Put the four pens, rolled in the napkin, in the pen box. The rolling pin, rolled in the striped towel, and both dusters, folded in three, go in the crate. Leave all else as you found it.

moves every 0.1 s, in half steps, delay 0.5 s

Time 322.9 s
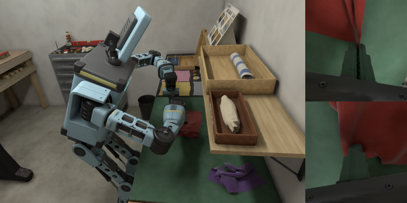C530 R518699490501600501600499509000e493644416 L515690559500600500402500517002e490624631

R496506493
hold
hold
R497498497
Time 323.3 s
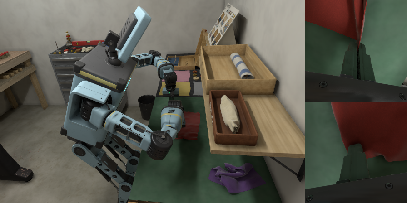C530 R515699485500600501600500503000e490644411 L515690559500600500402500517002e490624631

R497488497
R498476504
R498470507500500500514
R495470510500502500513
R493468511500504500516
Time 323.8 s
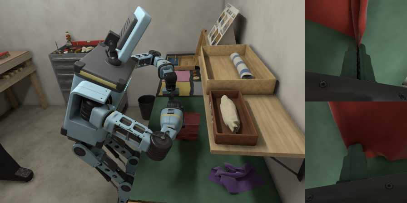C530 R514699485500600501600500502000e490644411 L515690559500600500402500517002e490624631

R490466516500504500500
R486464520500506500514
R483464523498506501500
R483462523500506500510
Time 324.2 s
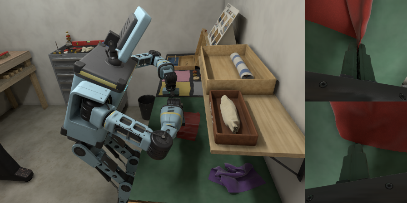C530 R514694485500600501600500502012e491642411 L515690559500600500402500517002e490624631

R484466521500506500500e513482518
R483472520500506500509e514474517
R486478517500506500500e512478514
R489484512500506500500
